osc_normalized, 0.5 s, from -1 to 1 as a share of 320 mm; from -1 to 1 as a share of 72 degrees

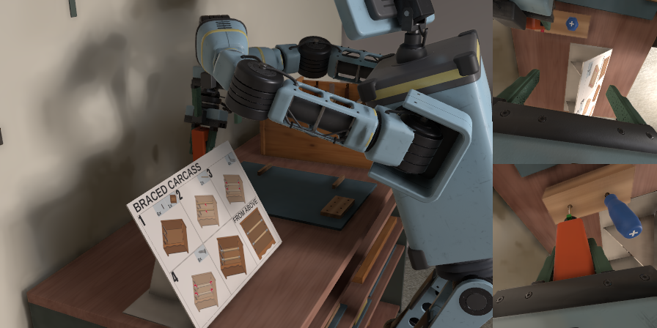R 616 31 197, 6 34 -94, -99 17 -1, 42. L 523 119 335, 1 1 -100, -98 20 -1, 110. Base. Camera -43 1412 750, 33 -87 -36, -94 -35 -2

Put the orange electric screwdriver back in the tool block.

[-0.003, -0.001, -0.100, 0.000, 0.000, 0.000, 0.42, 0.000, 0.000, 0.000, 0.000, 0.000, 0.000, -1.00, 0.000, 0.000, 0.000]
